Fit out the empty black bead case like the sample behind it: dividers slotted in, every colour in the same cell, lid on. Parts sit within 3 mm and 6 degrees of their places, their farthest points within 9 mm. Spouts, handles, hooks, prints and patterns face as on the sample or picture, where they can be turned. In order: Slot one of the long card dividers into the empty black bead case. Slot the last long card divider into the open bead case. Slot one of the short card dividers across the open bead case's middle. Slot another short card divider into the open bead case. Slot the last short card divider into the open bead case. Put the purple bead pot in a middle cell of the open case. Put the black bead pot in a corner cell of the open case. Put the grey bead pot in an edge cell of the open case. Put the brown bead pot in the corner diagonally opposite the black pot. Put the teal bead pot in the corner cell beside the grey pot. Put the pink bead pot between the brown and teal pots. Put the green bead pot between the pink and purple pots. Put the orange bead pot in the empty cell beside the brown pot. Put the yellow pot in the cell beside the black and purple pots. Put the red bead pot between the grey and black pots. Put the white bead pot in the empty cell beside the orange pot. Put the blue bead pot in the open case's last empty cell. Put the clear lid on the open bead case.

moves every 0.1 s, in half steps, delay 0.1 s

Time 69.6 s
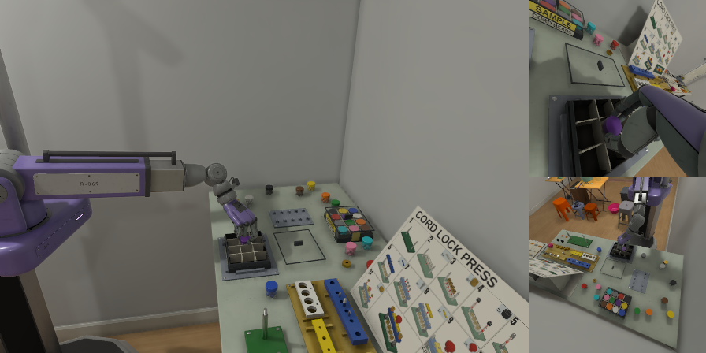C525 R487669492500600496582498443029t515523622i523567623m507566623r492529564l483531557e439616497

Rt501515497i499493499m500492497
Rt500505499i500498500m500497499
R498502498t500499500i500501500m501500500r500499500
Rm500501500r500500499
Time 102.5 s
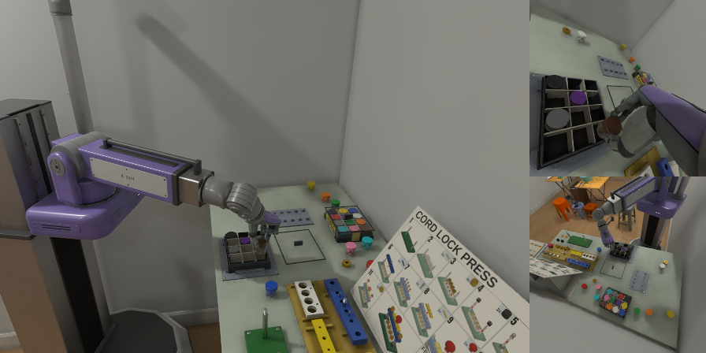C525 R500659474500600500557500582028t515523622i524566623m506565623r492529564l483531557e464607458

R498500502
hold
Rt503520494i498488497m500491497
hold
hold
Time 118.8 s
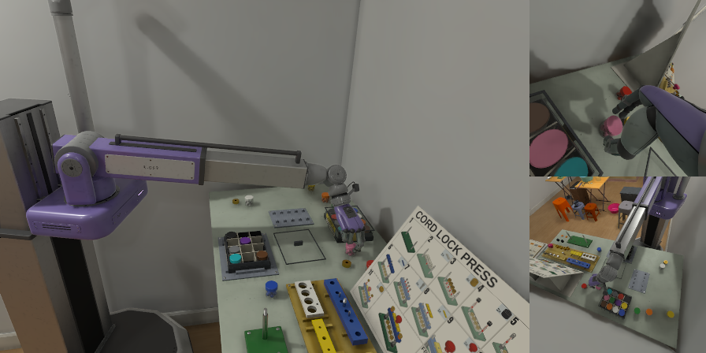C525 R574673490500600500542500409042t515518622i523574623m506575623r491532578l481532570e534620512

Rt500503500i500495500m500496500
Rt500504500i500495500m500496500
Rt500504500i500495500m500496500
Rt500504500i500495500m500496500
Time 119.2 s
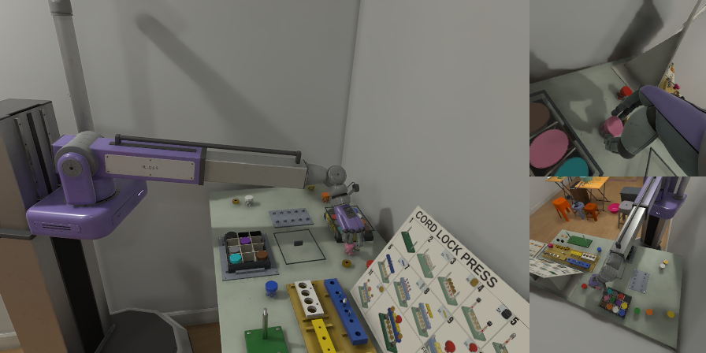C525 R574673490500600500542500409033t515521622i523568623m506570623r491532578l481532570e534620512

Rt500499500i500494500m500496500
Rt500501500i500498500m501500500
Rt501509498i499496499m500498499r500499498l501500499
R496488498t502519496i499494499m500495498r500499496l502499496
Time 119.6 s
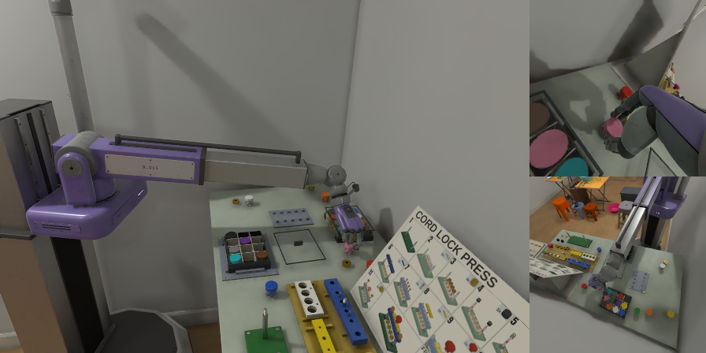C525 R574673490500600500542500409031t515520622i524565623m506567623r491532578l481532570e534620512

R492470497500502500500t502522494i499490498m500491497
R480448496500506500500i499489497r500499496l502499496
R465434492500510500500t502520494i498487497m500488496r500499496l502500496
R447436489500512500500r500499496l501500496
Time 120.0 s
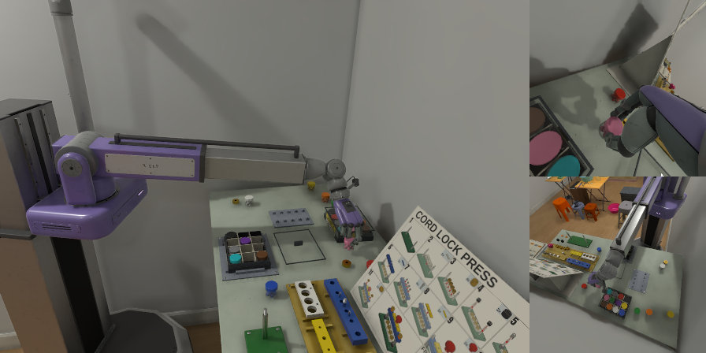C525 R572666490500600500540500408028t515524622i524565623m507568623r491530575l483531566e533615512

R435452483500516500500r500499496l501499496
R420470480500522500500t502521494r500499496l501499496
R406480478500526500500r500499496
R394488477500528502500
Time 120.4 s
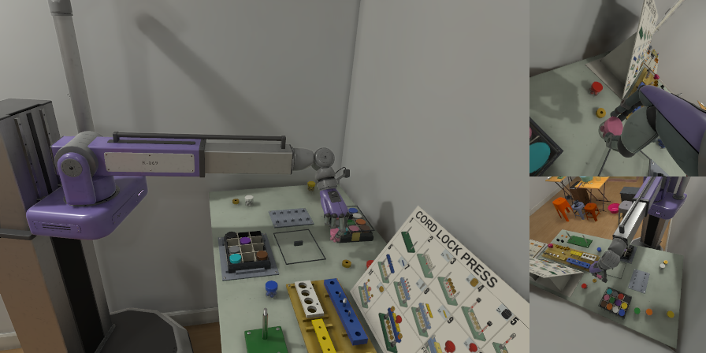C525 R558658487501600500527500404028t515523622i524565623m507567623r492529570l484530560e523607510

R390492475500528502500r500499496l500501498
R392494475500530502500
R390496475500530502500r500500496
R390500475500530502500
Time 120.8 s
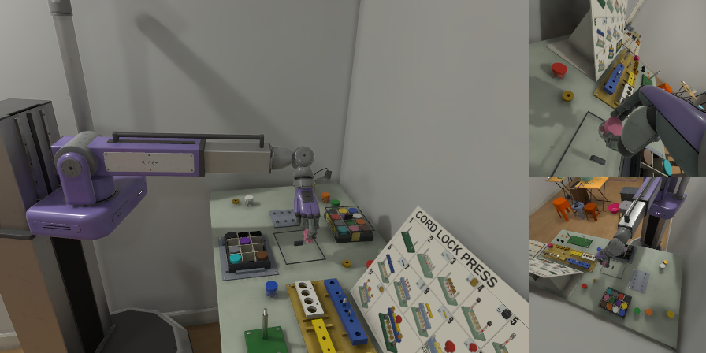C525 R538656483501600500510500400028t515523622i524565623m507567623r492528567l484530558e506605508

R388502475500530502500
R390504475500530500500r500500497
R390508475500530500500
R392510475500528502500
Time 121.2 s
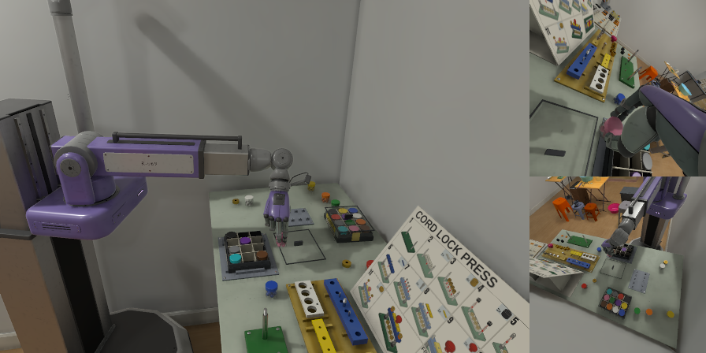C525 R513657477501600500486500401028t515523622i524565623m507567623r492528565l483531557e490605504

R398510476500528502500
R416508479500524502500
R435506485500518502500
R461504490500510502500
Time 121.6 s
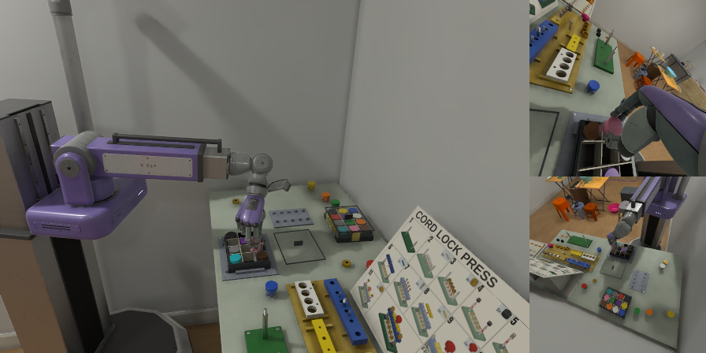C525 R494659473501600500469500405028t515523622i524565623m507567623r492528565l483531557e475607500

R482500494
hold
hold
hold
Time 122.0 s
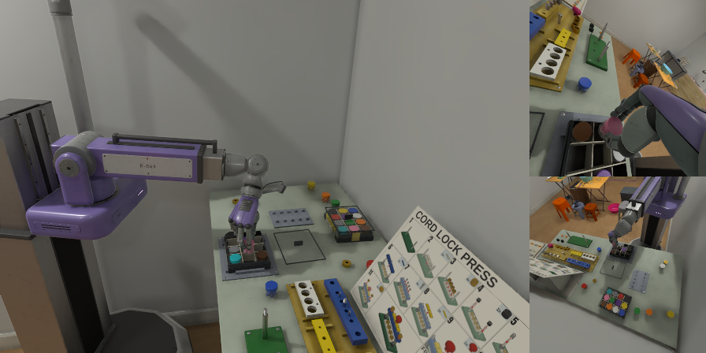C525 R490659472500600500466500406028t515523622i524565623m507567623r492528565l483531557e471607499

R498510498
R498520496
R498530496
R500534498
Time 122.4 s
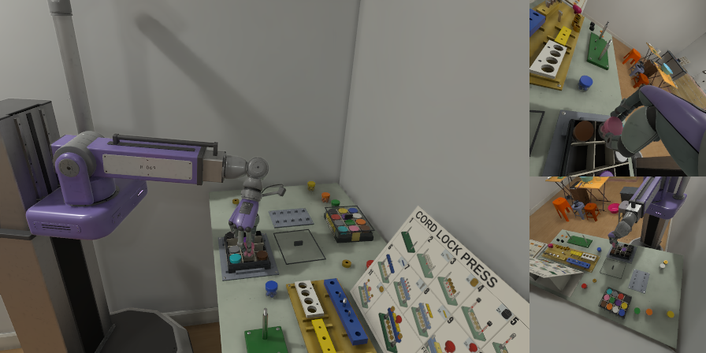C525 R490662472500600500466500406028t515523622i524565623m507567623r492528565l483531557e471609499

R500536498
R498530498
R498518498
hold
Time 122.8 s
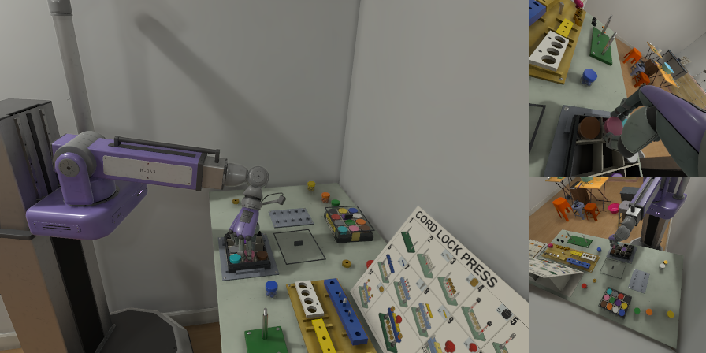C525 R490669472500600500466500406028t515523622i524565623m507567623r492528565l483531557e472615499

hold
R498502500t502516495i499491498m499492497l501500500
Rt501506499i500497499m500497499r500500499l501500500
Rt500499500i500501500m500501500r500500501l500500501
Rr500500501l500500501
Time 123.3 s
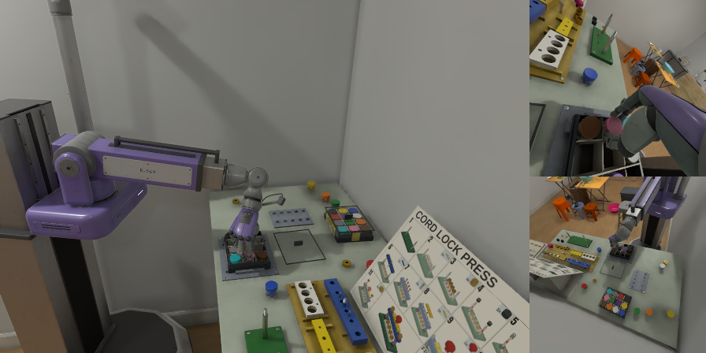C525 R490669472500600500466500406028t515523622i524565623m506568623r492528565l483531557e471616499

Rt500499500i499500500m500501500r499500500
Rt500498500i499500500r500500499
R500500500t500496500i500502500m500503500
R500496500t500492500i500508499m500507500r500500503l500500502
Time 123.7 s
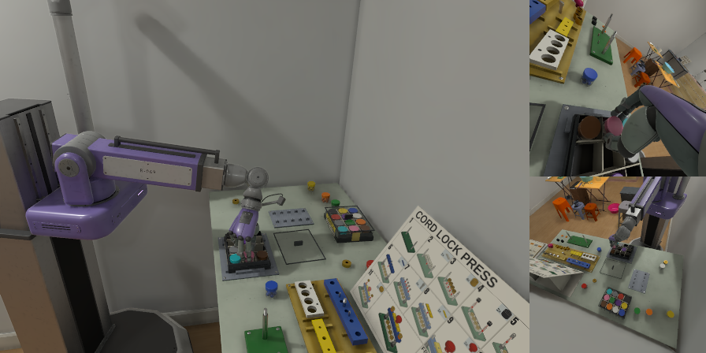C525 R490669472500600500466500406031t515522622i524567623m506569623r492528566l483531557e471616499

R502482502t500488500i500514499m500512500r499501505l500500505
R507468507500496500500m500510500r499501505l500499507
R518468520500490500500t500496500i500507500r500501504l500501509
R533478535500482500500t500501500r500502505l500501506
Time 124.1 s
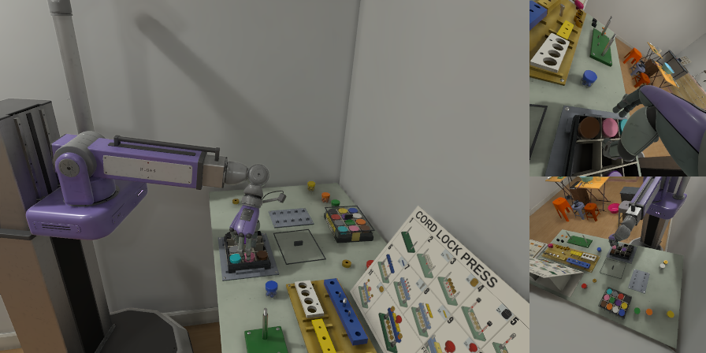C525 R491666472500600500467500406053t515512622i524579623m506580623r492529570l483530561e472613499

R549488553500472500500t500503500r500502505l500501504
R563494569500466500500r500501503
R571498576500462498500r500501503l500501502
R572498578502460498500l500501502
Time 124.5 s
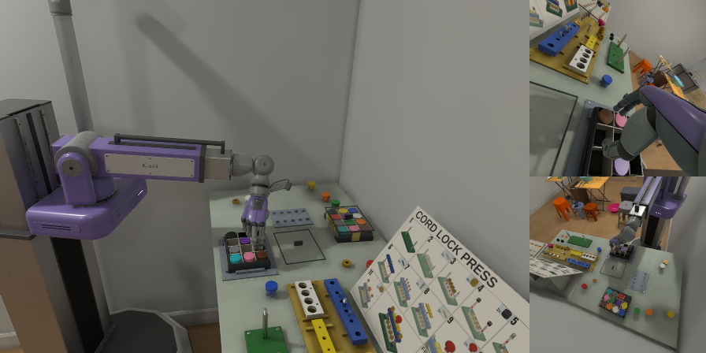C525 R501663483500600499484499401053t515513622i524582623m507582623r492531576l482531567e477611509

R572496578502460498500l500501503
R574496580500460500500
R574496580500460498500
R572496578502460498500
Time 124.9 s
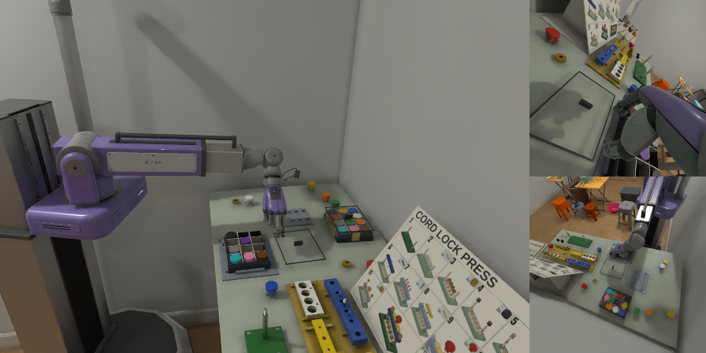C525 R514663497500600500509500400053t515514622i524582623m506582623r492531578l482532569e485610522

R573496578502458498500
R572498578502460498500
R574498578502460498500
R572498578502460500500
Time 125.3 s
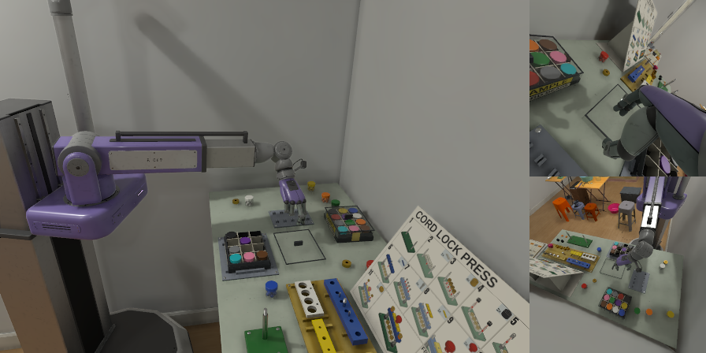C525 R532663516500600500541500409053t515514622i524582623m506582623r492532579l482532570e493610533

R572500578500458498500
R572502578500460498500
R574504578502460498500
R574504578502460498500
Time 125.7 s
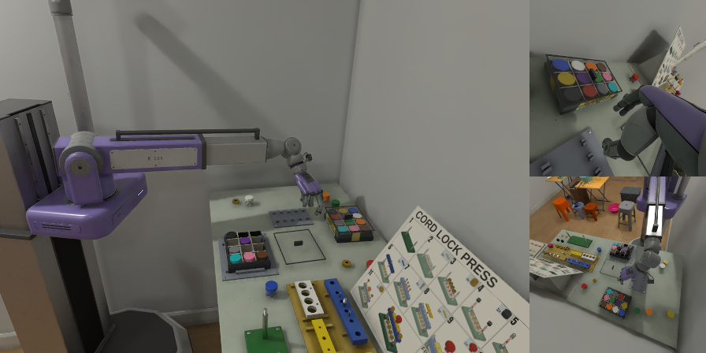C525 R547663533500600499565500424053t515514622i524582623m506582623r492532579l482532570e503611544

R572506578502460498500
R572508578502460498500
R571508574502460498500
R565508569502464498500
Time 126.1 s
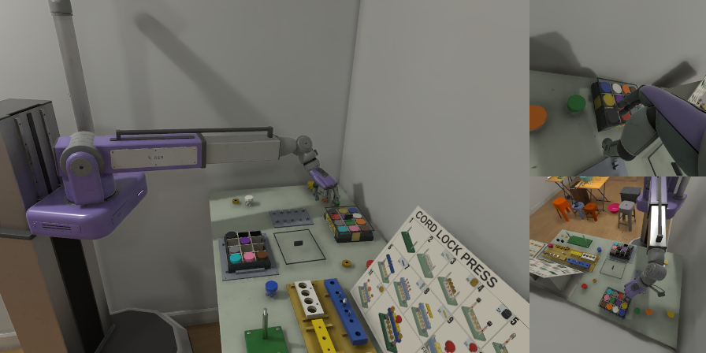C525 R563665550500600499584500445053t515514622i524582623m506582623r492532579l482532570e514612553

R551510553502472498500
R534510538500480498500
R516506518
R504500504502496500500
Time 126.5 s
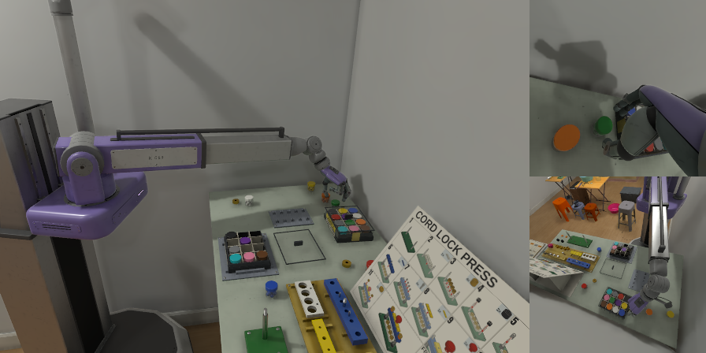C525 R574667562500600499593500464053t515514622i524582623m506582623r492532579l482532570e523615559

hold
hold
hold
hold
R498496498
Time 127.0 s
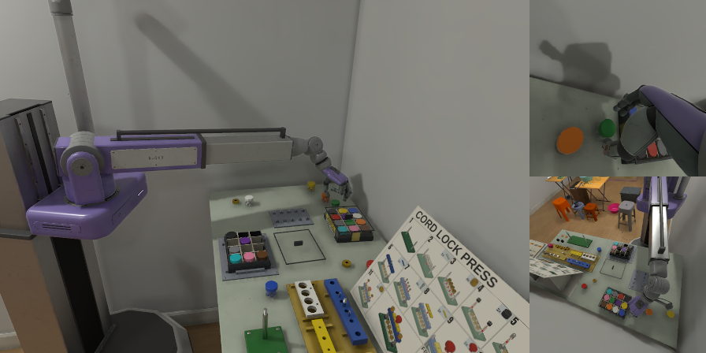C525 R575668562500600500594500466053t515514622i524582623m506582623r492532579l482532570e524615559

hold
hold
R498496498
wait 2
R498510498t500502500i500496500m500496500
R498522498t500504500i500494500m500495500
R498526500i500494500m500495500
R496522500i500495500m500495500
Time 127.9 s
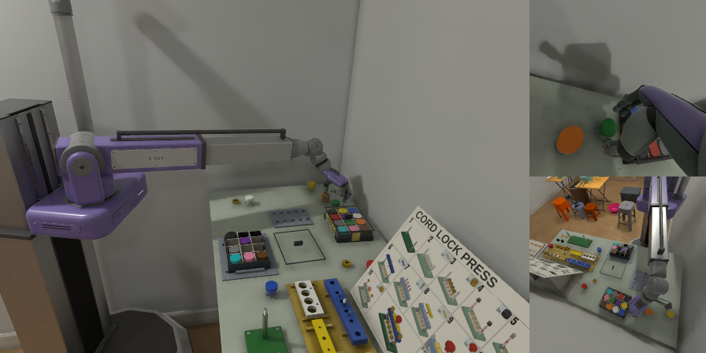C525 R575669562500600500594500466051t515514622i524580623m506580623r492532579l482532570e524617559

R496512500500500498500i500496500m500495500
R498502498t500501500i500496500m500495500
Rt500502500i500496500m500495500
Rt500503500i500496500m500495500
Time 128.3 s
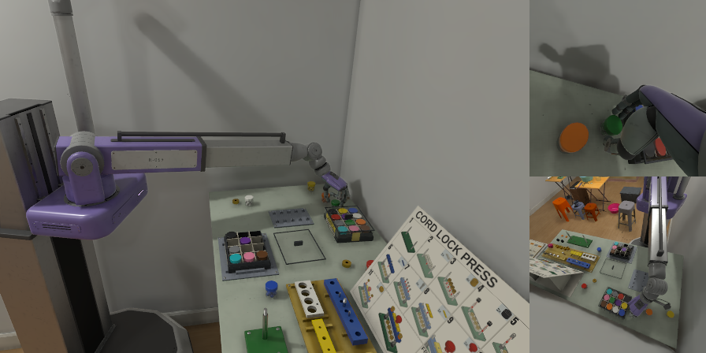C525 R575673562500600500594500466040t515518622i524573623m506573623r492532579l482532570e524620559

Rt500504500i500496500m500495500
Rt500504500i500496500m500495500
Rt500505500i500496500m500495500
Rt499500500i500496500m500499500
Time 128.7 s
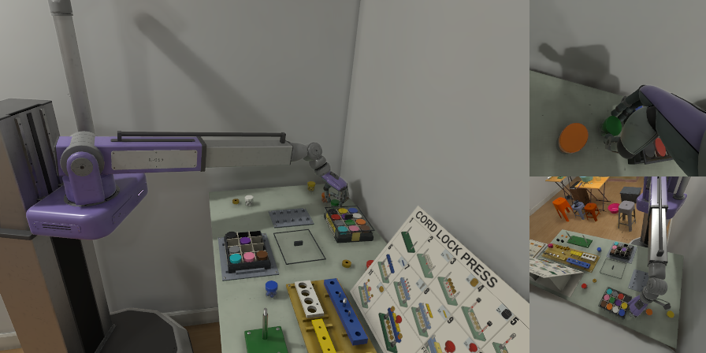C525 R575673562500600500594500466032t515521622i524568623m506568623r492532579l482532570e524620559

Rt500505499i499499500m500498499r500500499
R498494498t501513497i499496499m500494497r500499496l500500498
R494478495500502500500t502521494i499492498m499490496l501499496
R491456491500504500500t502521494i499491497r500499496
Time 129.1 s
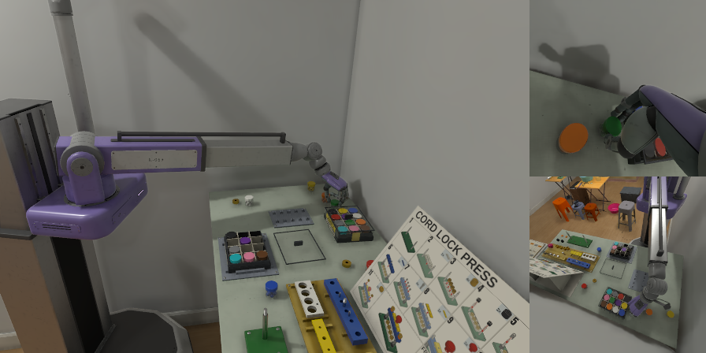C525 R575673562500600500594500466030t515521622i524567623m506567623r492532578l482532570e524620559

R480438482500510500500i499490497m499489496r500499496l502500496
R467432468500516500500i498490498r500499496l502500496
R452444457500522500500r500499496
R443466448500528500500r500499496l501499496
